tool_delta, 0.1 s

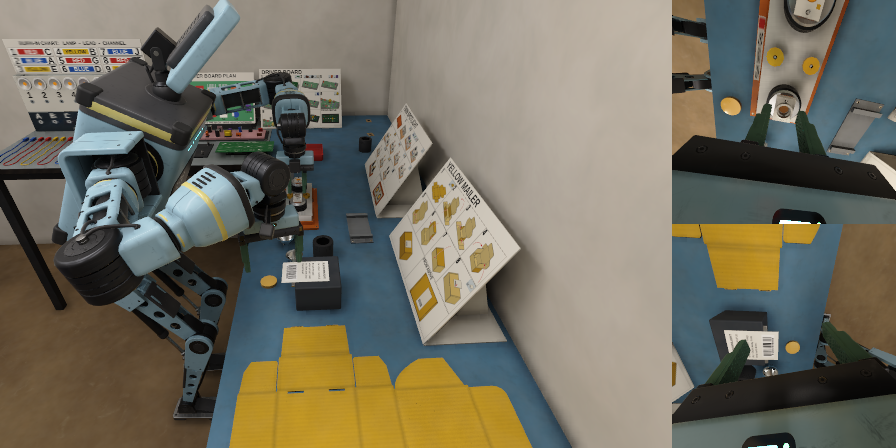R -132 532 665, -1 100 -1, -94 -1 -33, 102. L -119 588 1099, 1 100 0, 100 -1 5, 35. Base. Camera 700, 0 55 84, 100 -1 0

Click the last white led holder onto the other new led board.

R500500500 L532493492500500499500 B500500500
